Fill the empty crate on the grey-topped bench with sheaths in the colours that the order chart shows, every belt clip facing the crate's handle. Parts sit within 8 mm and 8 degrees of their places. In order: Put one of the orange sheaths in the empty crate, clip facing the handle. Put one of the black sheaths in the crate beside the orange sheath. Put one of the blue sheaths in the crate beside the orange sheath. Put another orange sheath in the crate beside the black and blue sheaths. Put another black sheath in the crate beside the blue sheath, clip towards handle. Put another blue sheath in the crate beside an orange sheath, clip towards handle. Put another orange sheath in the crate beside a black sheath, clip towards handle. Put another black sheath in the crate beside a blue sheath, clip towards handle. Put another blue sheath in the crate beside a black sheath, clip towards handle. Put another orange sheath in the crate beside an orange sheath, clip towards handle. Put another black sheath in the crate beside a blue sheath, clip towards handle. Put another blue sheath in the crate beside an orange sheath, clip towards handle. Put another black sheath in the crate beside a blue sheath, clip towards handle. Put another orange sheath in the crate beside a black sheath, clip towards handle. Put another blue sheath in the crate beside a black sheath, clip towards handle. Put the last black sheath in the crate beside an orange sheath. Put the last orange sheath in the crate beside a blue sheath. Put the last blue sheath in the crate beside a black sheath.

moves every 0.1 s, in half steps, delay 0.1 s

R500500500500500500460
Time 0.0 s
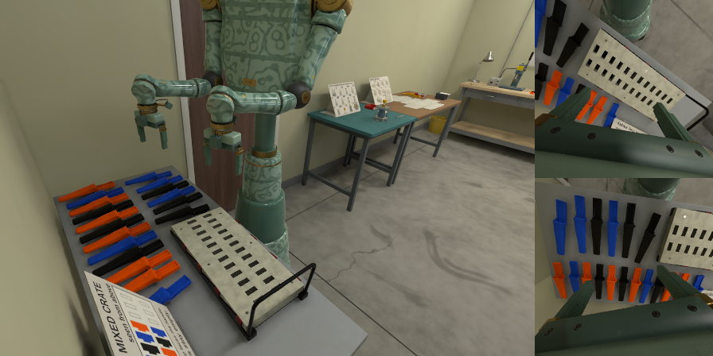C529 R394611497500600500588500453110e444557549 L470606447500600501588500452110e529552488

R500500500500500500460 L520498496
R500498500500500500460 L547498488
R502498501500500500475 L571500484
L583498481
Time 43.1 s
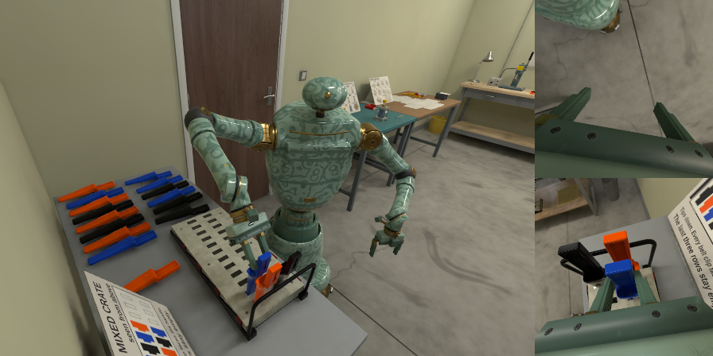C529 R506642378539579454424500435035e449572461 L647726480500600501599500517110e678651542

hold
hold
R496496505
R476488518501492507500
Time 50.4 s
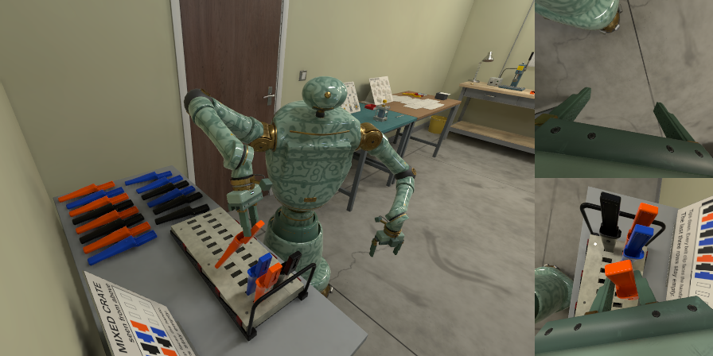C529 R499630396523591466452480415035e447560473 L647726480500600501599500517110e678651542

R566484486497524472500
R562488484497524472500
R555492485496524474500
R540496485496526474500
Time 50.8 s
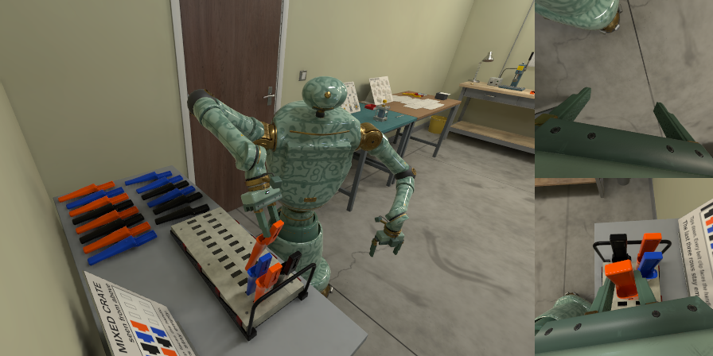C529 R514627393534585460434491426035e450559469 L647726480500600501599500517110e678651542

R524500487498524475500e496510494
R508502493499514484500
R501500498
hold
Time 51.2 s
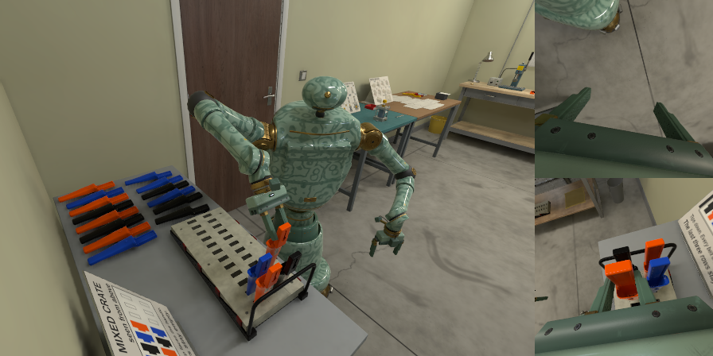C529 R518627390540579453423501436035e451560468 L647726480500600501599500517110e678651542

hold
R507514490
R514526480502500501505
R511526485
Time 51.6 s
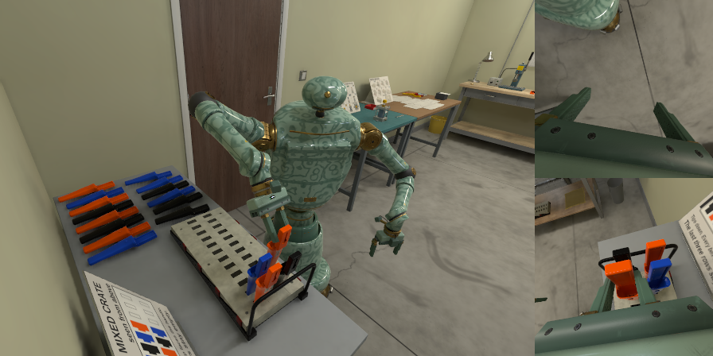C529 R519629389540579454423501436035e452561467 L647726480500600501599500517110e678651542

R503522497
R497524503
R496528505
R497532507
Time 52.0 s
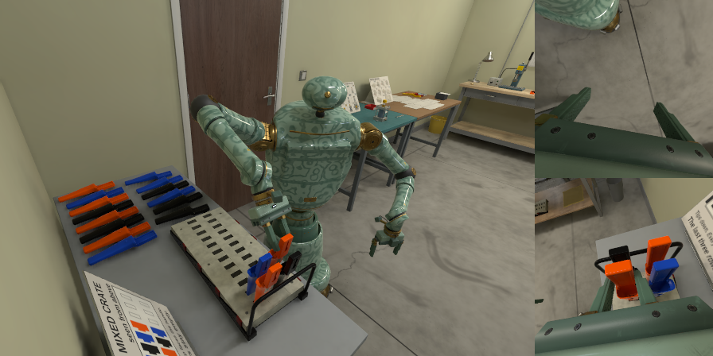C529 R520635388539580454423501436035e454562463 L647726480500600501599500517110e678651542

R497532507
R496526505
R497518503
R498510504
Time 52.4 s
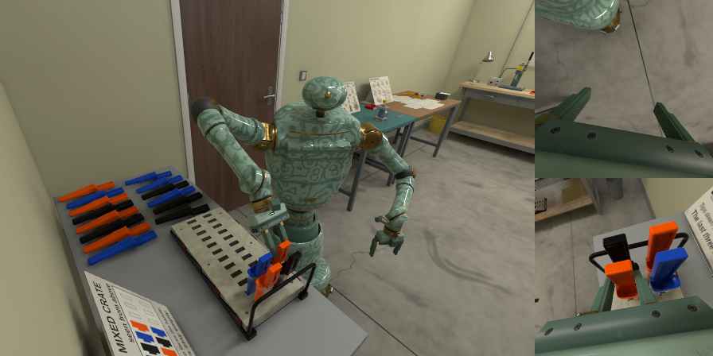C529 R519641389539580454423501436035e455563462 L647726480500600501599500517110e678651542

hold
hold
hold
R499502502502502501517
hold
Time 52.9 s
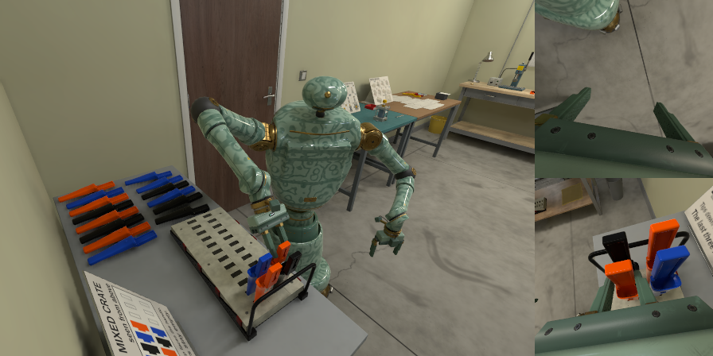C529 R519642389539579454424500436035e455563462 L647726480500600501599500517110e678651542

R500500500500500500500
hold
R494488508
R484468521
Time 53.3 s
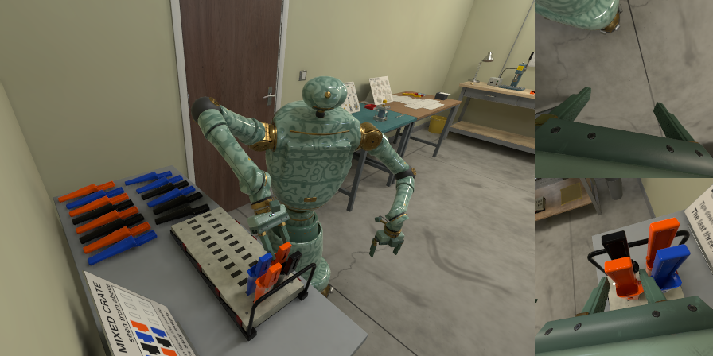C529 R519642389539580454423500436052e455563462 L647726480500600501599500517110e678651542

R476450529
R473444534
R479456526
R490480513
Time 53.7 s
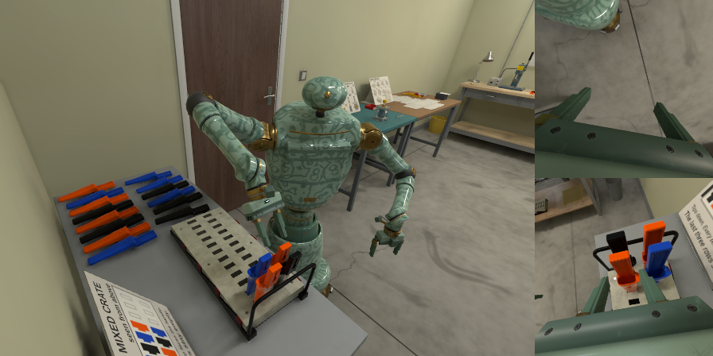C529 R514633395539579453423500436052e448561470 L647726480500600501599500517110e678651542

R498496504
hold
hold
hold
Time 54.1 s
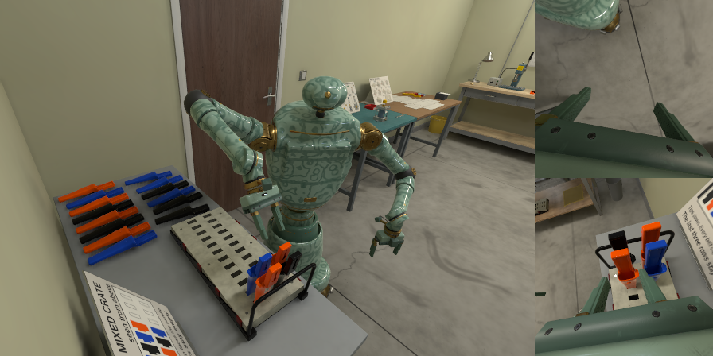C529 R513630396539580454423500436052e447560472 L647726480500600501599500517110e678651542

R491500500497496503500
R477502496493492510500
R460502495487486518500
R448502494482480525500
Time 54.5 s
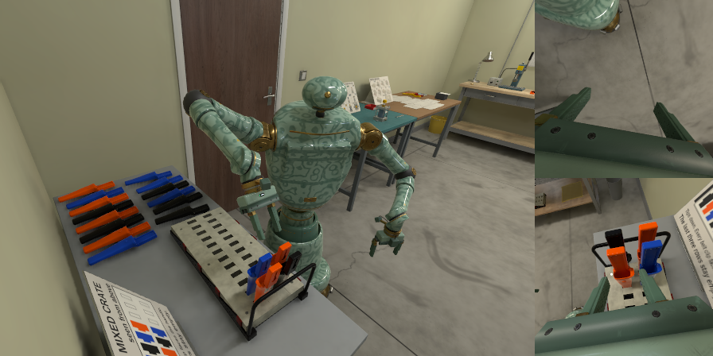C529 R510631395537580452426494433052e446561473 L647726480500600501599500517110e678651542

R434504494480474530500
R420508497478470538500e480500530
R410512499477464545500e480498535
R404512503478460549500e476504538
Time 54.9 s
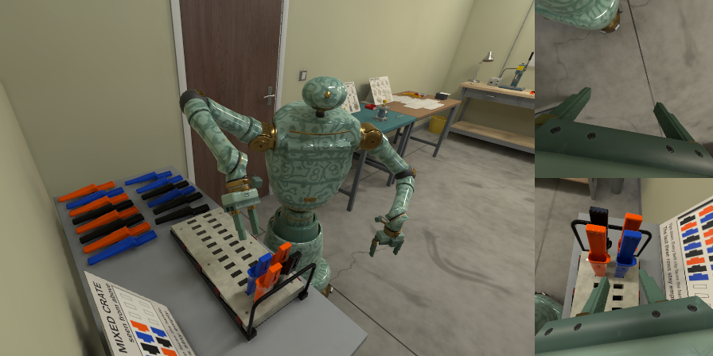C529 R494632394527580446447466422052e441562479 L647726480500600501599500517110e678651542

R400516507478456554500
R399522514481452557500
R403528520483448561500e475514539
R410532523487446562500e474522539
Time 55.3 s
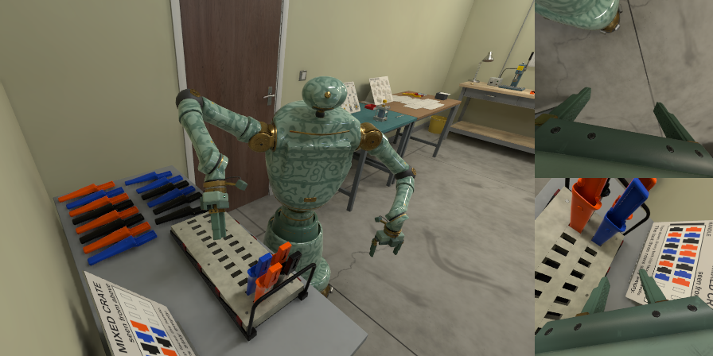C529 R472637396515579441497440420052e435564487 L647726480500600501599500517110e678651542

R415536527492444562500e474524537
R425540530494442561500e476526533
R435544532496442557500e480528530
R447546531498442556500e481530527
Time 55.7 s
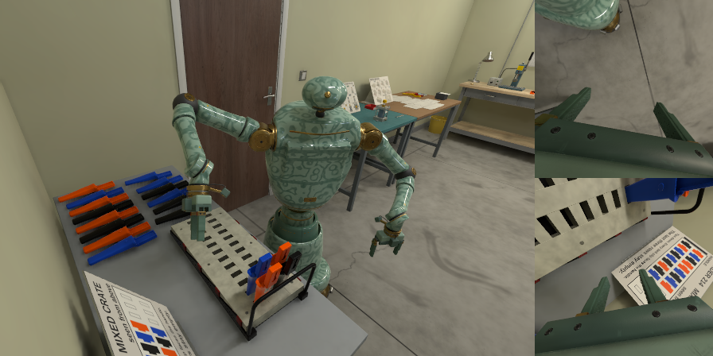C529 R455645402505579439557448437052e429569496 L647726480500600501599500517110e678651542

R460546530500446553500e483530523
R470544528501448547500e485530519
R478540525501452540500e486528516
R484536521503458537500e489526510
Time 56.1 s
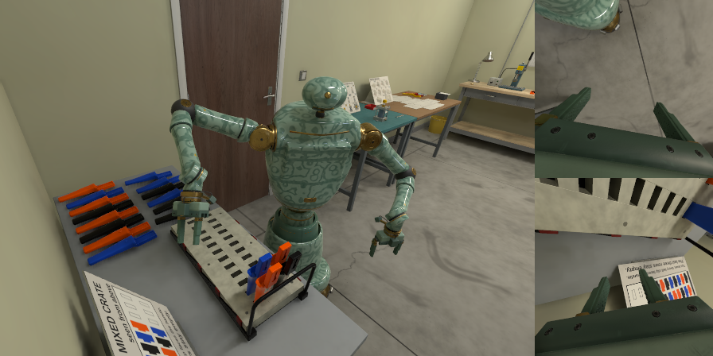C529 R446655408501580440592476469052e425576501 L647726480500600501599500517110e678651542

R490530517504464530500e492522507
R494524513503470523500e495516506
R498518510501478516500e496512505
R499510508500488509500e497510503
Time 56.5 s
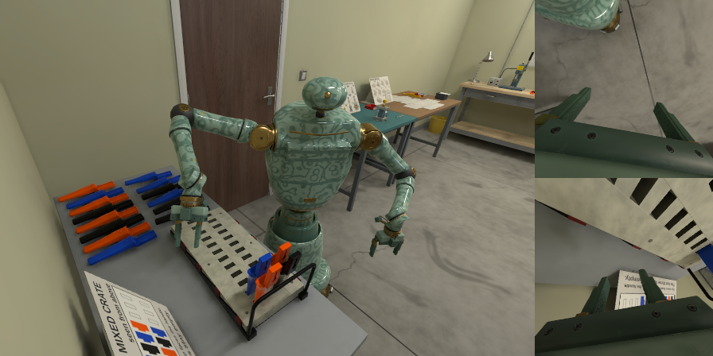C529 R444662412499581441600497495052e423581503 L647726480500600501599500517110e678651542

R498504504500494504500
hold
hold
hold
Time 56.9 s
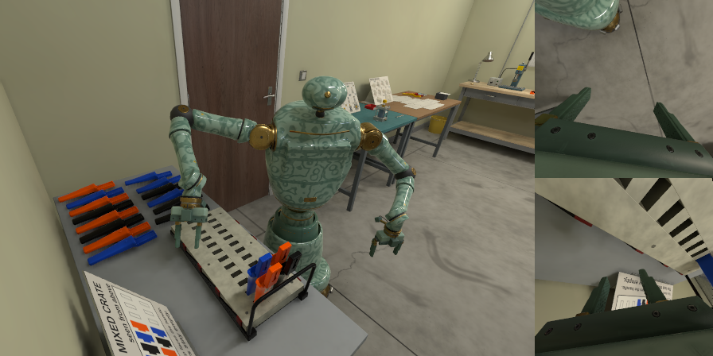C529 R444663412500581441600500500052e423582504 L647726480500600501599500517110e678651542

hold
B500501497
B501504489
B501508478
R502498501 B502512467
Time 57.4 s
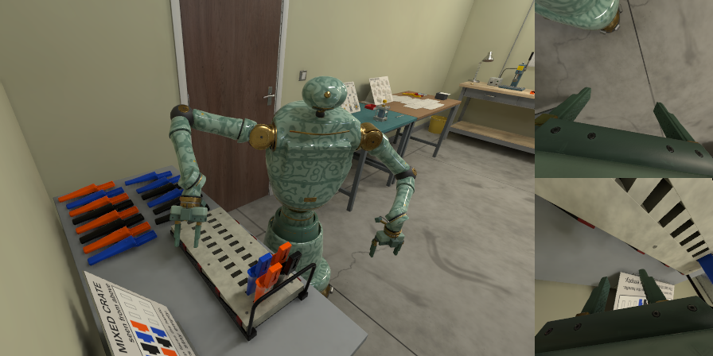C529 R442663414499581441600500498052e423582505 L647726479500600501599500515110e679651540

B503516458
B504518450
B505521441
B505523435
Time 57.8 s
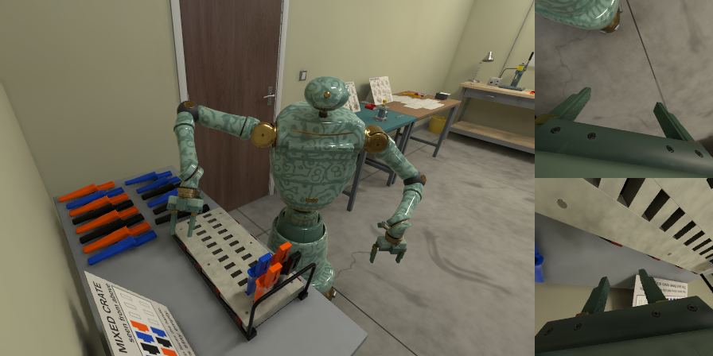C529 R433663429491581442599500485052e425582522 L644726467500600501600500503110e683651524

B505525430
B506527426
B506527424
B506527422
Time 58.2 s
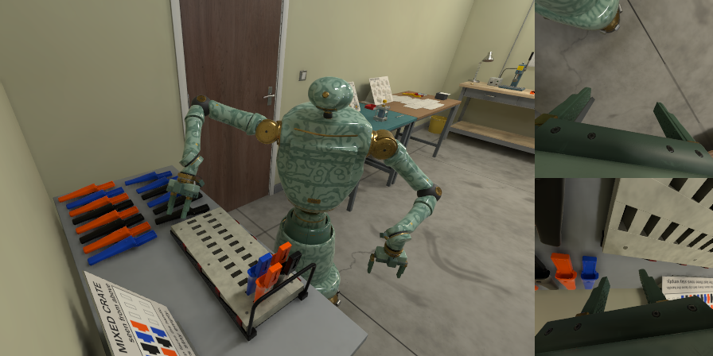C529 R422663456479581445593500464052e434582549 L636725449500600501598500481110e686651496

B507527423
B506527426
B505526430
B505523435
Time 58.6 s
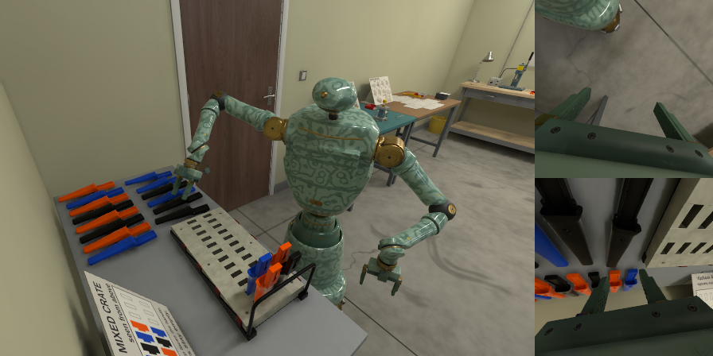C529 R416663488467581452582500443052e449582576 L622726431500600501591500459110e682651465

B505521440
B504519448
B503516457
B502512467
